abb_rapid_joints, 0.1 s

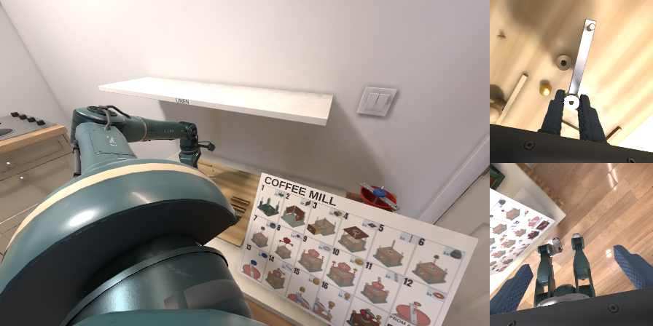R joints 136 36 -105 99 -51 98 -119, 391 -143 418, 0 0 -100, 0 -100 0, 110. L joints 68 102 -95 71 -77 67 -70, 224 705 76, -2 -1 -100, -60 -80 1, 19. Torso joints 410. Base. Head 57 34. Camera 77 74 556, 45 69 -56, 84 -54 0
T_ROB_R: MoveAbsJ [136.3,35.7,-104.7,99.1,-51.5,98.0,-118.8], vmax, fine, tool0;
T_ROB_R: g_MoveTo 110.0;
T_ROB_L: MoveAbsJ [68.1,101.9,-95.4,71.3,-76.5,67.2,-70.2], vmax, fine, tool0;
T_ROB_L: g_MoveTo 19.0;
Set_torso [410.2];
Set_base [0.0,0.0,0.0];
Set_head [57.2,34.3];

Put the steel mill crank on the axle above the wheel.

T_ROB_L: MoveAbsJ [67.9,100.8,-93.8,72.2,-77.6,68.0,-65.3], vmax, fine, tool0;
T_ROB_L: g_MoveTo 0.0;
Set_base [0.1,-0.1,0.0];
